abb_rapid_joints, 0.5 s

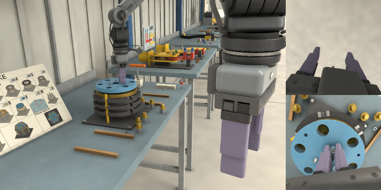R joints 80 131 -121 109 -51 -5 102, 31 -626 187, 0 0 -100, 62 79 0, 14. L joints 103 13 -118 67 -71 21 60, 600 129 332, 0 0 -100, -100 -9 0, 64. Torso joints 609. Base. Camera 927 234 523, -73 -60 -32, -63 78 -3
T_ROB_R: MoveAbsJ [79.8,131.4,-120.6,108.5,-51.3,-5.0,101.6], vmax, fine, tool0;
T_ROB_R: g_MoveTo 13.6;
T_ROB_L: MoveAbsJ [102.5,13.1,-118.4,67.5,-70.6,20.8,60.0], vmax, fine, tool0;
T_ROB_L: g_MoveTo 64.0;
Set_torso [608.7];
Set_base [0.0,0.0,0.0];

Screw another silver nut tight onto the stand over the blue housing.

T_ROB_R: MoveAbsJ [90.4,135.9,-120.8,107.4,-60.8,-9.3,157.4], vmax, fine, tool0;
T_ROB_R: g_MoveTo 8.1;
T_ROB_L: MoveAbsJ [102.5,13.2,-118.4,67.6,-70.5,20.7,60.1], vmax, fine, tool0;
